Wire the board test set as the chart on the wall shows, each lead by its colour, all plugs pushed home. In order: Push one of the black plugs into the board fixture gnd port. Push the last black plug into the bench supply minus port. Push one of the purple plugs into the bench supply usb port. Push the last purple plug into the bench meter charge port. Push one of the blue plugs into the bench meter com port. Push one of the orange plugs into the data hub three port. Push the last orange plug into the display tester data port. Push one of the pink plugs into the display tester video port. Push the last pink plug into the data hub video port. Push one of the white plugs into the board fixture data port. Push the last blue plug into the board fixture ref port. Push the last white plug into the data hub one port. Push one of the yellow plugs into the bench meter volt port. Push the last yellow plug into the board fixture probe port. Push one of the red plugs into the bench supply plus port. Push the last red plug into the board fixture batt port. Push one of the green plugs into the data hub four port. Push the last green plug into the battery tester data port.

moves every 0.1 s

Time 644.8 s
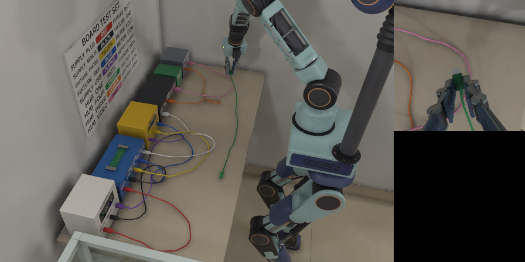C543 R539747615496597523598499518016e548623531

R451498500500474501500
R452498499500474501500
R453497497500474501500
R454497490500474501500
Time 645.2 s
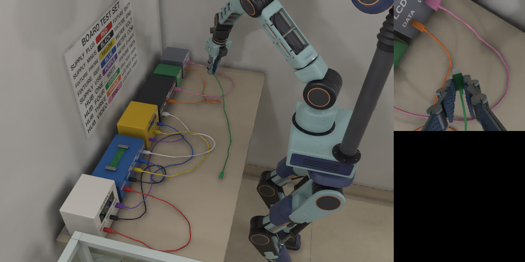C543 R516746614486597520581499559016e548625534

R455497483500474501500e497502500
R460497473500474501500e498498495
R464498464500475501500
R470498457500477501500
